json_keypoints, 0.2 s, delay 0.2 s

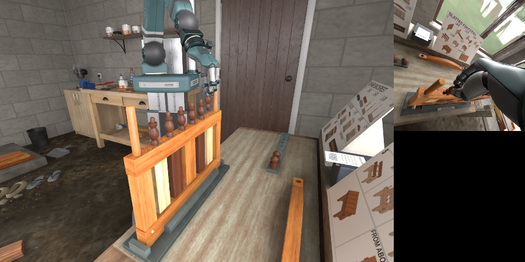R 427 341 1107, 0 0 -100, 76 66 0, 10, tips 15 34 124, 21 58 125, 4 60 125. Base. Camera 1042 437 1199, -92 -21 -34, -21 98 -2
{"arm": {"points": [427.2, 340.8, 1226.9, 415.4, 331.0, 1106.9, 437.8, 350.5, 1106.8], "thumb": [15.1, 34.0, 124.4], "index": [21.2, 57.7, 125.2], "middle": [4.4, 59.6, 125.5]}, "base": [0.0, 0.0, 0.000]}

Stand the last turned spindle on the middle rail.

{"arm": {"points": [428.9, 342.0, 1226.3, 420.7, 335.3, 1106.3, 435.8, 348.4, 1106.2], "thumb": [15.2, 43.3, 121.4], "index": [20.7, 52.9, 123.7], "middle": [4.5, 54.4, 123.7]}}
